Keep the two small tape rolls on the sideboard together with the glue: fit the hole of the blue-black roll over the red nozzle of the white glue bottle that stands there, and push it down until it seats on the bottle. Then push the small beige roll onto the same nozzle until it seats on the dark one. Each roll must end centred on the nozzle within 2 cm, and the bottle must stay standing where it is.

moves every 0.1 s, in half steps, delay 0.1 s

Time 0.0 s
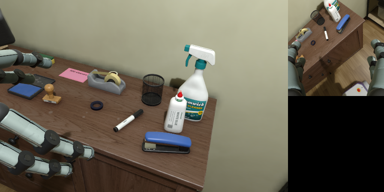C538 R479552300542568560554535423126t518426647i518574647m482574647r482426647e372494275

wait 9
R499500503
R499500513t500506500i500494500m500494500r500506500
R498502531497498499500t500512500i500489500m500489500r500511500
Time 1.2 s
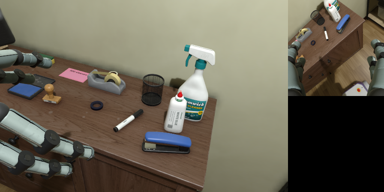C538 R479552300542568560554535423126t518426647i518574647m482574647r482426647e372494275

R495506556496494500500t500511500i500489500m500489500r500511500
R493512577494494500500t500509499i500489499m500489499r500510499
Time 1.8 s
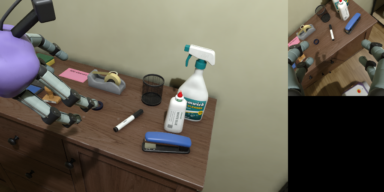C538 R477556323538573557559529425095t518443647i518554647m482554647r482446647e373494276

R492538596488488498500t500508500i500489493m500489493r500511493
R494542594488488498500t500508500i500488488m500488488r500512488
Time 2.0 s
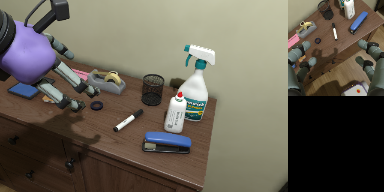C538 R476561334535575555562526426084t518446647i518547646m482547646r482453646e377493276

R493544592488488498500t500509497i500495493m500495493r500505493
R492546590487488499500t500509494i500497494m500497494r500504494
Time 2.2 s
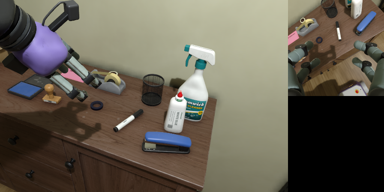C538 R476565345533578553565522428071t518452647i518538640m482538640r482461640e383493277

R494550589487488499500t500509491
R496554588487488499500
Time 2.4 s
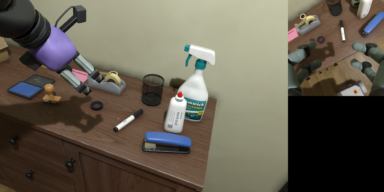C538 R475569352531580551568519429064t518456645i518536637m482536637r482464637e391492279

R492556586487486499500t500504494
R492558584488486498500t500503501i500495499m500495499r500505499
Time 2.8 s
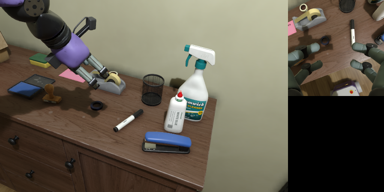C538 R474584374526585545576510436054t518465637i518535634m482535634r482466634e411495286

R495570576488490498500t500500496i500502500m500502500r500498500e563536569
R495572571488490498500t500501497
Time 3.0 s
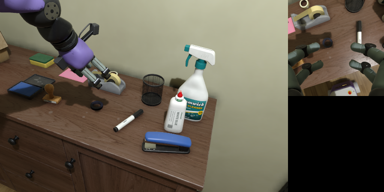C538 R473591383525588542579507439053t518464638i518533634m482533634r482467634e418499294

R496570562491490499500
R494568552493492499500r500499500
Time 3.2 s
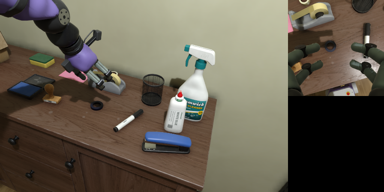C538 R473600391523589538581504441053t518465635i518534634m482534634r482466634e425504302

R496558538495494498500
R497548529496496500500
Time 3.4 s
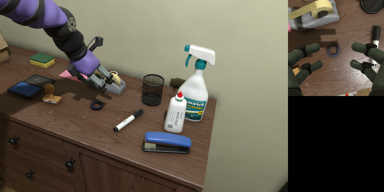C538 R472607397522591536583502444053t518465635i518535634m482535634r482466634e429508310

R499534518497498499500
R500522511
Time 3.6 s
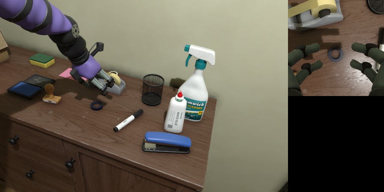C538 R472612400522591535584501445053t518465635i518535634m482535634r482465634e430511314

R500508504
R500502500
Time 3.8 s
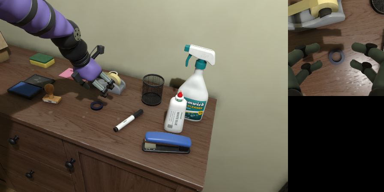C538 R472616402522591534584500446053t518465635i518535634m482535634r482465634e431513317

hold
hold
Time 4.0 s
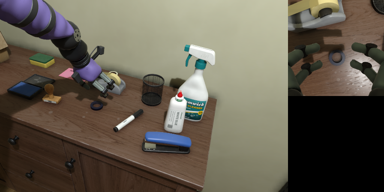C538 R472616402522591534584500446053t518465635i518535634m482535634r482465634e431513317

R500506500
R500514500
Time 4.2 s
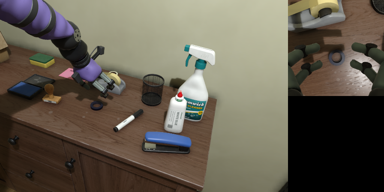C538 R472616402522591535584500446053t518465635i518535634m482535634r482465634e431513317

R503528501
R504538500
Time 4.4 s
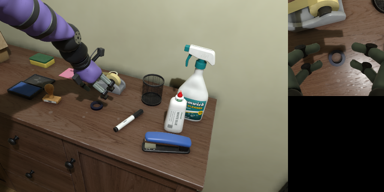C538 R472619402522591534584500446053t518465635i518535634m482535634r482465634e431513317

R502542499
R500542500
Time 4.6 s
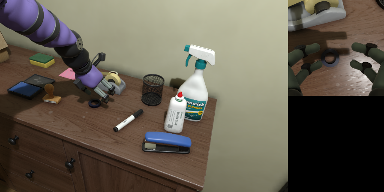C538 R472623402522591534584500446053t518465635i518535634m482535634r482465634e432515319

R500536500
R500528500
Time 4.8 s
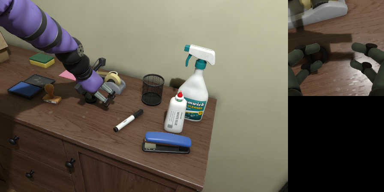C538 R472628402522591534584500446053t518465635i518535634m482535634r482465634e433517322

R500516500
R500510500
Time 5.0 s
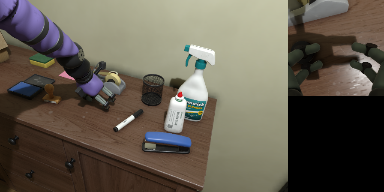C538 R472631402522591534584500446053t518465635i518535634m482535634r482465634e433518323

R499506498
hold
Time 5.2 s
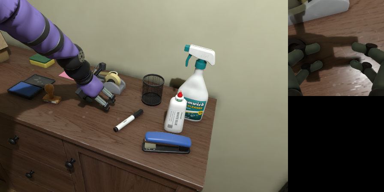C538 R472631402522591535584500446053t518465635i518535634m482535634r482465634e433519324

hold
R500490500m500500501
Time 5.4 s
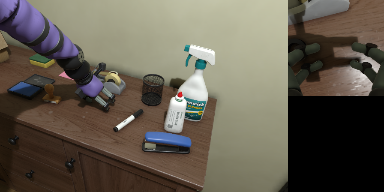C538 R472631402522591535584500446053t518465635i518535634m482535634r482465634e433519324

R497476503500498500500r500499501e505494485
R485458517500492500500
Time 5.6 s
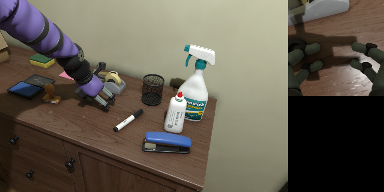C538 R472630403522591534584500446053t518465635i518535634m482535634r482465634e433519324

R474450530500486500500
R460460545500480500500
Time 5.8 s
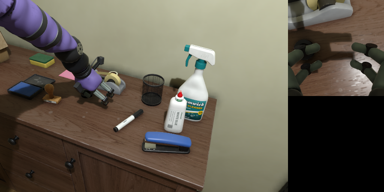C538 R470625405521591535586500449053t518465635i518535634m482535635r482464635e433518321

R455480553500478500500r500501500
R458496550500482500500
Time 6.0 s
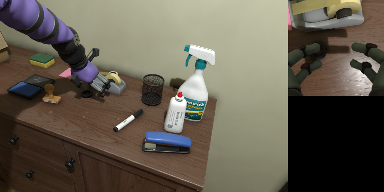C538 R465621410518591537590500457053t518465635i518535634m482535635r482464635e433517321

R465500541500488500500
R477500527
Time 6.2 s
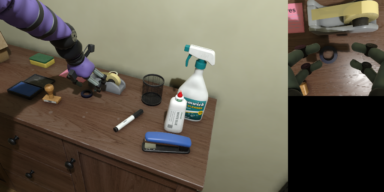C538 R461621416516591538593500462053t518465635i518535634m482535635r482465635e432519324

R485500517
hold
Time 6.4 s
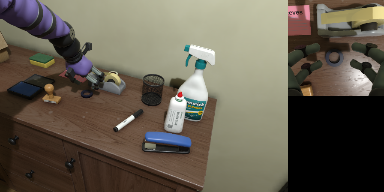C538 R459621419515591538593500464053t518465635i518535634m482535635r482465635e432520326

R498500501
hold
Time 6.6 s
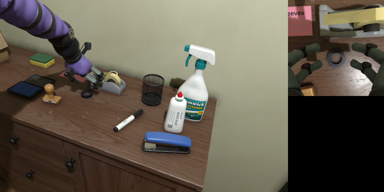C538 R458621419515591538593500463053t518465635i518535634m482535635r482465635e431520327

hold
R501506502
R502516504
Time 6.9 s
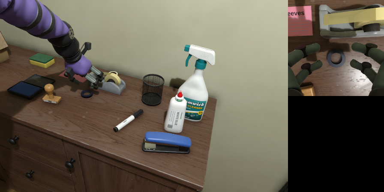C538 R458621419515591538593500463053t518465635i518535634m482535635r482465635e431520327

R502526504
R502534504
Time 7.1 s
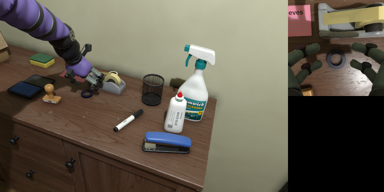C538 R458623420515591538593500463053t518465635i518535634m482535635r482465635e431521328

R501532502
R500528500
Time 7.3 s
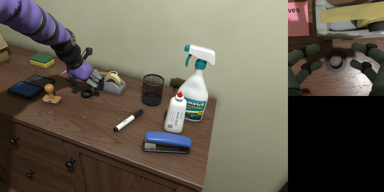C538 R458627420515591538593500463053t518465635i518535634m482535635r482465635e432523329

R500520500
R500512500
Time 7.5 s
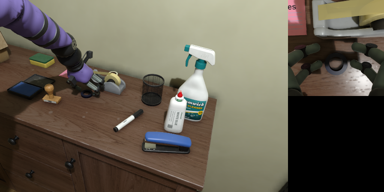C538 R458630420515591538593500464053t518465635i518535634m482535635r482465635e432524331

R499504498
R499504498
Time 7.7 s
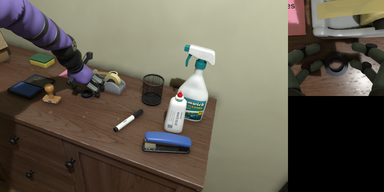C538 R458631420515591538593500464053t518465635i518535634m482535635r482465635e432525331

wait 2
R499508498t500505496i500495496m500495496r500505496
R499510498
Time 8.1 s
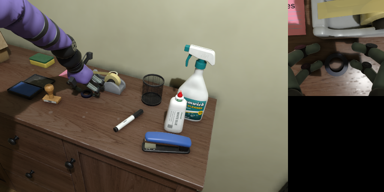C538 R458631420515591538593500463053t518466634i518535634m482535635r482465634e432525331

R499510498i500495497
Rm500497499r500503499
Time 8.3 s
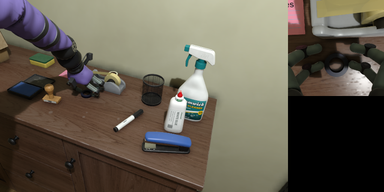C538 R458632420515591538593500463046t518469632i518531631m482532632r482469631e432525332

Rr500502500
R500502500t500501500m500499500r500501500
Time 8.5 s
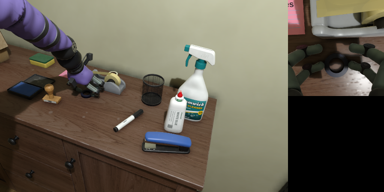C538 R458632420515591538593500463043t518470631i518529630m482531631r482470630e432525332

R500490500t500499502i500497499m500496499r500503499e510498492
R499472498t500501500i500499500m500498500r500502500e506490484
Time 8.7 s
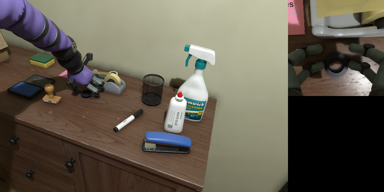C538 R458632420515591538593500464042t518471631i518529630m482530631r482470631e432525332

R501444497e497478477
R498428501i500501501m500498500
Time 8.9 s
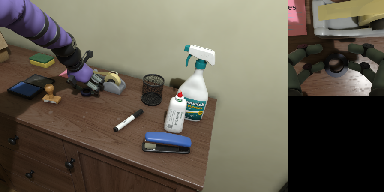C538 R458628420515591538593500463041t518470631i518528630m482530631r482470631e433524330

R502430499
R500440500r500503500
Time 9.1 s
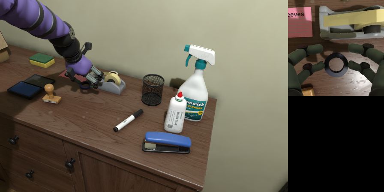C538 R458620420515591538593500463041t518471631i518528631m482530631r482470631e432521327

R500458500
R500474500
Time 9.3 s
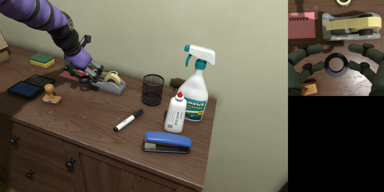C538 R458614420515591538593500464041t518471631i518528631m482530631r482470631e431519325

Rm500497499r500503499
R500496500
